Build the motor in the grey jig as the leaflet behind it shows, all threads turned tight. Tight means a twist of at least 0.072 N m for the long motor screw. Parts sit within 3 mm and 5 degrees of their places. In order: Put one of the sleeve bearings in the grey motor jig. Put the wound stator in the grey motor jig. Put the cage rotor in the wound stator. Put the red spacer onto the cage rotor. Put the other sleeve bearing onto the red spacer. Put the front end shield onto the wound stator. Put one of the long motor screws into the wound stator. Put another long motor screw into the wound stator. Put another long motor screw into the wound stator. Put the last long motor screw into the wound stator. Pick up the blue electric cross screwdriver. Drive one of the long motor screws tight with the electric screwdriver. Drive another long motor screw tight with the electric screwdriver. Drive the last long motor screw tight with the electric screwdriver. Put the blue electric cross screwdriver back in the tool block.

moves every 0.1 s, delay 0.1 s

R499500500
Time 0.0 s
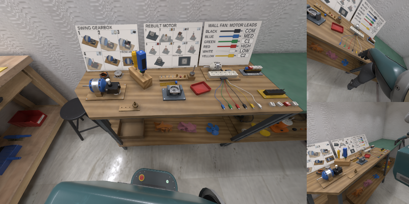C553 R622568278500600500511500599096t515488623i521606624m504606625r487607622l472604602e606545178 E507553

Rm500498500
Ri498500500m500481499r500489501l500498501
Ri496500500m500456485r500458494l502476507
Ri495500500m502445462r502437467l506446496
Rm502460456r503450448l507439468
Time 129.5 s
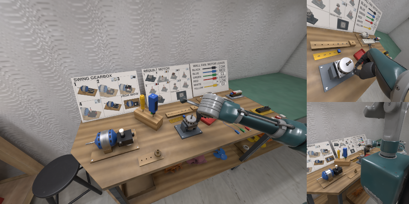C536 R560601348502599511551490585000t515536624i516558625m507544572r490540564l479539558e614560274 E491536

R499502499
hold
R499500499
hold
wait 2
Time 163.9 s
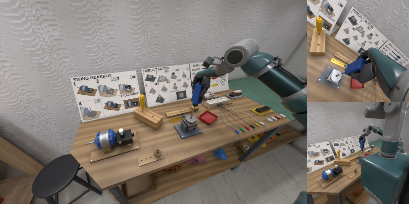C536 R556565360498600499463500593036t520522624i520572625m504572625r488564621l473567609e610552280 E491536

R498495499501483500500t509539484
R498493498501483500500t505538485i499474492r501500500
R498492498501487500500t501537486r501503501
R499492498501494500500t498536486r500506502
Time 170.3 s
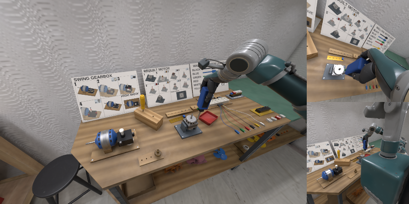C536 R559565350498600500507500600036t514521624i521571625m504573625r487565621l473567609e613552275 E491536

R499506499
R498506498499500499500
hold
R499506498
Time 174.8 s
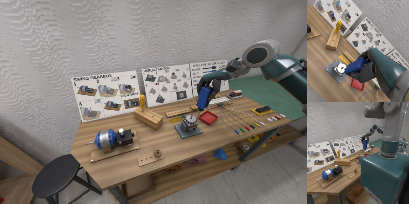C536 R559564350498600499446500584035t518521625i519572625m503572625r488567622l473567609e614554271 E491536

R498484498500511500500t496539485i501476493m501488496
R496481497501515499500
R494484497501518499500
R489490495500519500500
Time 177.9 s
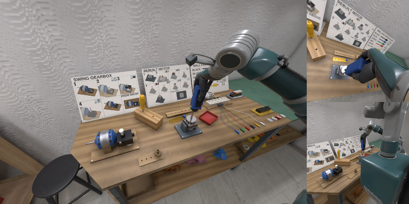C536 R548561345499600501507499600036t514520625i520571625m504572625r488569622l473567609e609549280 E491536

R499505499t502540485
R499505499
R499505499
R499506499
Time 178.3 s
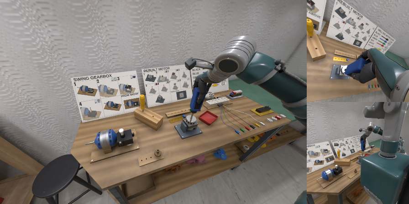C536 R548564345499600501507499600036t514520625i520571625m504572625r488569622l473567609e610550279 E491536

R499506498
R499507498
hold
hold
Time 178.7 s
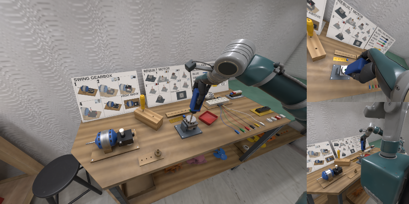C536 R548564346499600502507498600036t514520625i520571625m504572625r488569621l473567609e610550280 E491536

hold
hold
hold
hold
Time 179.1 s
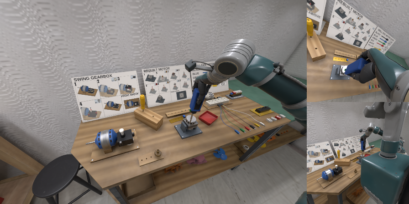C536 R548564346499600502507498600036t514520625i520571625m504572625r488569622l473567609e610550280 E491536

hold
hold
hold
hold
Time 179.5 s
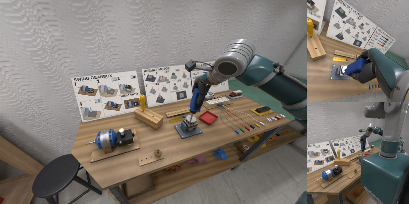C536 R548564346499600502507498600036t514520625i520570625m504572625r488569621l473567609e610550280 E491536

hold
hold
Rt503540485i500479494r500494498
R499505499
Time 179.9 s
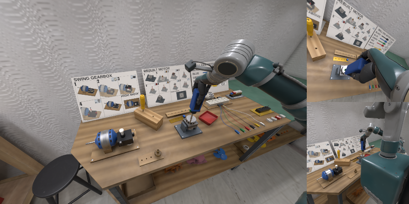C536 R548565346499600502507498600036t514520625i520571625m504572625r488569621l473567609e610550280 E491536

R499506499
hold
R499506498
hold
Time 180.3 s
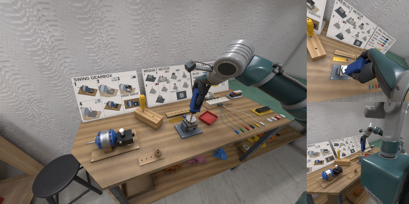C536 R548565346499600502507498600036t514520625i520571625m504572625r487568621l473567609e610550280 E491536

hold
hold
R499506499
hold
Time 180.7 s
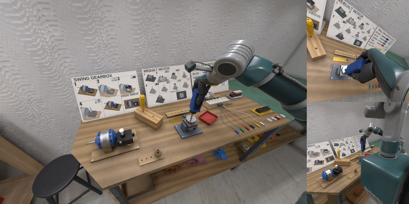C536 R548565346499600502507498600036t514520625i520571625m504572625r487568621l473567609e610550280 E491536

R499507498
hold
hold
R499506499
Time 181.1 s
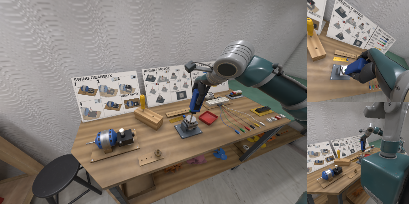C536 R548565346499600502507498600036t514520625i520571625m504572625r487568621l473567609e611551279 E491536

hold
hold
R499506499499501500500
hold
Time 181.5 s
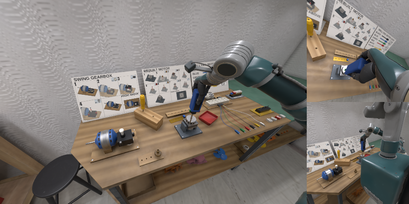C536 R548565346499600502508498600036t514520625i520571625m504572625r487568621l473567609e610551280 E491536

R499507498
hold
hold
R500506499m500488497r501495499
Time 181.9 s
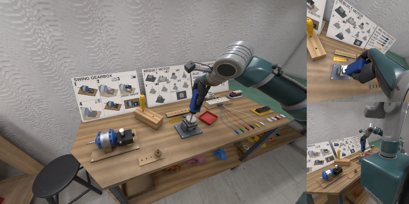C536 R548565346499600502507498600036t509520624i521570625m505573625r487568621l473567609e611551280 E491536

hold
R501506499t514540485i499482494m499485496r501495499
R499499499500500500500t519540486i499484495
Rt524541486i499487496r500494498
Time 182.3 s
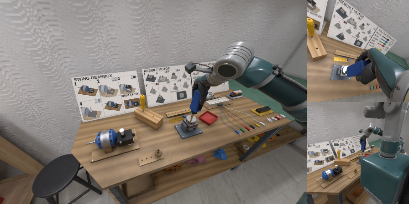C536 R548565346499600502505498600034t499520622i521566624m506574625r487569621l473567609e611551279 E491536

Rt526542485
Rt527542485
Rt528542485i499486496
Rt529543484r501496499
R500499499500497499500
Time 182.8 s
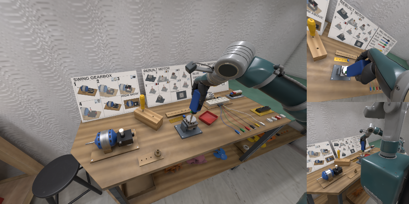C536 R548565346498600502504498600035t502520623i522567625m506574626r487568621l473567609e611551278 E491536

R500499499500489500500
R499499499499485500500
R498499500500484500500t524543483i498483494m498484495r500497499
R498499500500483500500
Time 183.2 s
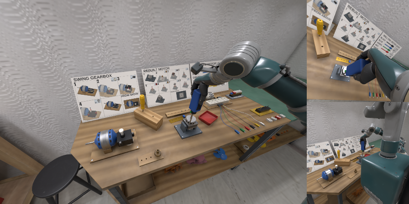C536 R548565346498600502484498599036t510520624i522569626m505574626r487566621l473567609e612552276 E491536

R499498499500483500500i498479493
R498497499500483500500
R498496499501482500500t514541483i499477493m500486496r500500501
R499495499501482500500
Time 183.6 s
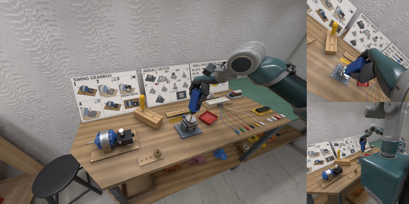C536 R548565346498600501454498589035t522522624i520572626m503572625r487563620l473567609e613553274 E491536

R499493499500483500500t507539484i500475492m500488496
R499493498500488501500t503538484r500500501
R498493498t498537485m500491496r501497499
hold
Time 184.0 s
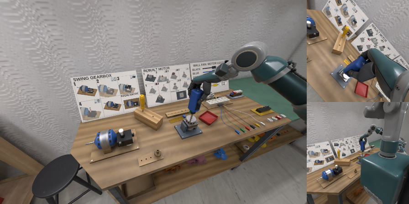C536 R548564345497600501439498579033t530523624i519573626m503569625r487563621l473567609e613554273 E491536

Rt493536486m501492497r501500500
Rt492536486r500499500
Rt491536486r500499500
hold
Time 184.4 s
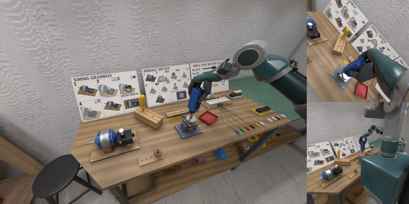C536 R548564346497600500439498579033t527523624i519573626m503570625r488563621l473567609e613554274 E491536

R500499499t491536486
hold
Rt492537486m502489496r501495499
R499499498
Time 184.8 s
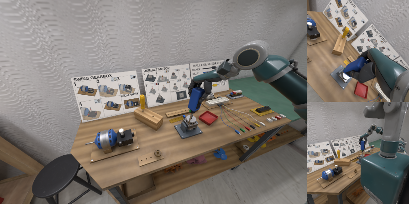C536 R548564346497600500439498579035t520522624i520572626m503572626r487566622l473567609e613554274 E491536

hold
R499497498500501499500i500477493r501492498
R499491499500506499500
R498486499500511499500
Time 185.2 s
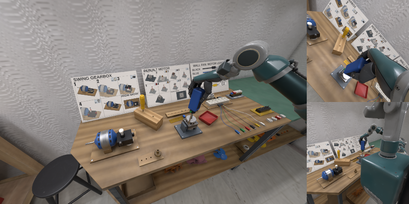C536 R548563346498600500440499580036t517521625i520571625m504572626r487566622l473567609e613553275 E491536

R498484499501514499500t497539485r501493498
R497485500500516499500e497493505
R496489504500517499500e495490507
R494493508500517499500e493493511
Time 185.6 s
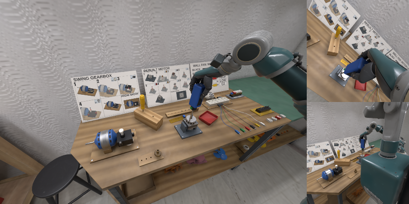C536 R548558347499600501459499591036t516521625i520571625m504572626r487566622l473567609e611550278 E491536

R494497511500517499500
R494499512500517499500
R494500511500517499500
R493499511500517499500
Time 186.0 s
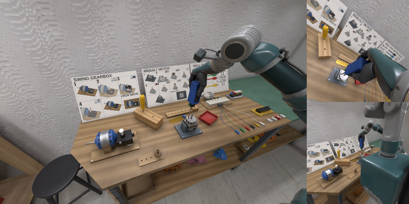C536 R546557352500600501484499599036t514521624i520571625m504573626r487566622l473567609e607548284 E491536

R493499511500517499500
R494499510501515499500
R496499505501508499500
hold
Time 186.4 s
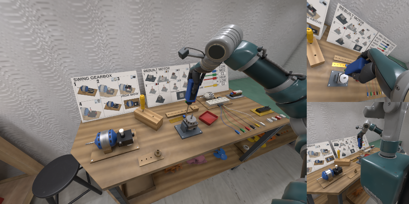C536 R544558357501600501507499600036t513521624i520571625m504573626r487566622l473567609e602546289 E491536

Ri500478494r501492497
hold
hold
hold
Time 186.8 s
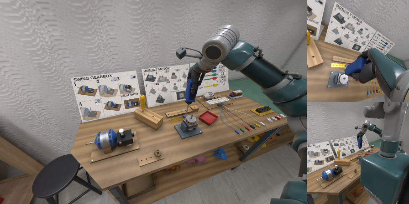C536 R544558357501600501507499600036t513521624i521571626m504574626r487564621l473567609e602546289 E491536

Rt503538485i499478493m500486495
hold
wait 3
R499498498t504539485m500486496
hold
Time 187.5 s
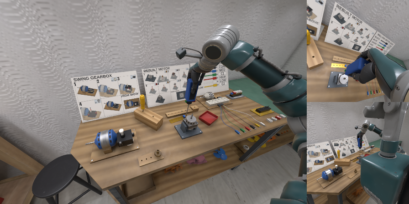C536 R544558357501600501507499600036t513521624i522571626m504573625r487564621l473567609e602546289 E491536

hold
hold
R498500500
R497503501t505539485r501495498
R497505501
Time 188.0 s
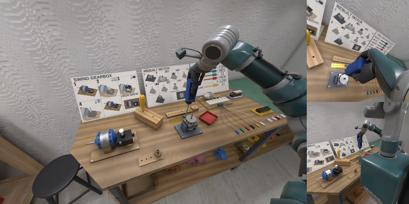C536 R543559357501600501507499600036t514521624i522571626m504573625r487563621l473567609e602547290 E491536

R498505500
R499505498
R499506498
R499506498
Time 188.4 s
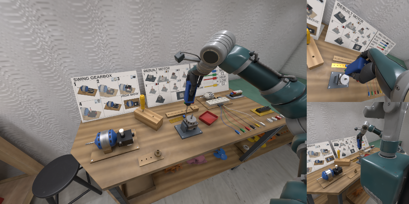C536 R543561357501600501507499600036t514521624i522571626m504573625r487563620l473567609e603548289 E491536

R499505499500501500500
R500505499
R500505498
R500505498
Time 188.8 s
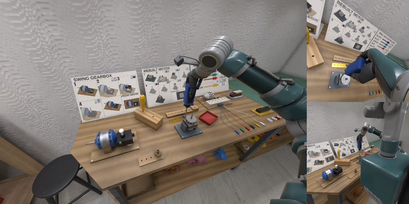C536 R543564357501600501508499600036t514521624i522571626m504573625r487563620l473567609e603549289 E491536

R499505498
R499506499
R499507499
hold
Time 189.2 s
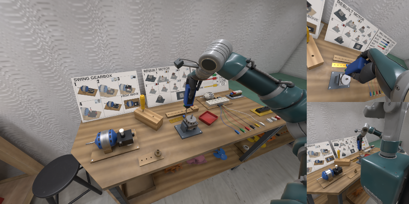C536 R543565358501600502507498600036t514521624i522571626m504573625r487563620l473567609e604550289 E491536

R500507499
hold
hold
Rt512539486i498481494r501496499
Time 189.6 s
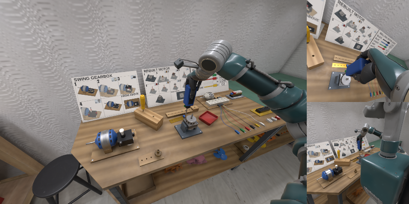C536 R543566358501600502506498600035t503521623i522568625m506575625r487565621l473567609e604550289 E491536

R502506498t519540486i498484495m498484495
R502507498t524540486m497483495
R500499499500500500500t525541485
Rt526541485r501493498
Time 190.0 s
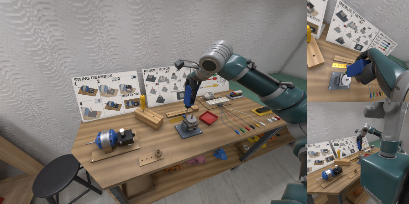C536 R543566358501600503504497600035t502521623i522567625m506575625r487566621l473567609e604550288 E491536

Rt527541484
hold
hold
R499499498500502500500
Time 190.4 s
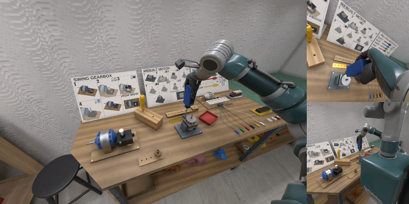C536 R543565358501600503502497600036t504520623i522567625m506575626r487565621l473567609e604550288 E491536

R499499498500497500500
R499499498500491500500
R499499498500487500500t525542484i497483495
R498499498500486500500
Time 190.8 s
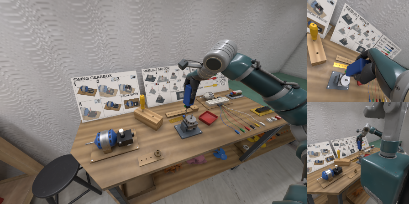C536 R543565357500600502484498599037t511520624i521570626m505574626r487563620l473567609e605551286 E491536

R497498498501486500500i498480493m498484495
R498498498501487500500r500498499
R499497498501487500500t517541483m499486496r500501500
R498495498500486500500
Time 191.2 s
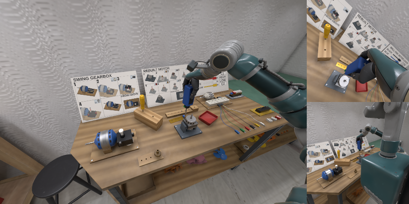C536 R543565357500600502462498592036t519522624i521572626m502573625r487560620l473567609e607552284 E491536

R498494497501485500500t512540484i499476493
R498492497501487500500t509539484m501487496r500501500
R499492497501492501500t505538484
Rt503537485i500474492
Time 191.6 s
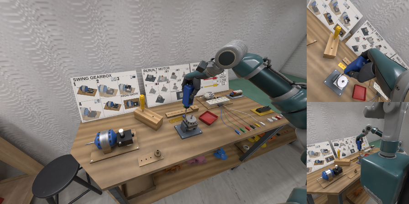C536 R542565356499600502447498585034t525523624i520573626m502571625r487560619l473567609e607553283 E491536

Rt501537485m501489496r501500500
Rt499537486
hold
R499497498499497499500t497536486r500501501
